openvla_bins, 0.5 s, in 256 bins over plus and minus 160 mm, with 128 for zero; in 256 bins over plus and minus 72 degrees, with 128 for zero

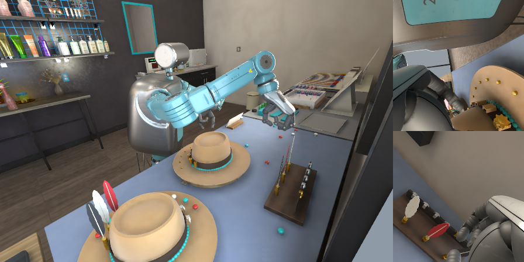R 271 -8 617, -9 82 56, 80 39 -45, 7, tips 18 31 107, 18 63 108, 6 43 74. L 56 -22 928, 13 91 -39, 99 -8 13, 21, tips 15 -22 124, 15 -72 125, 7 -43 74. Base. Camera 1320, -6 -90 -44

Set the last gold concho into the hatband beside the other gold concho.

149 132 92 121 147 141 19 128 128 128 128 128 128 128 128 128 128 128 128 128 128 128 55 128 128 128 128 128 128 128 128 128 128 128 128
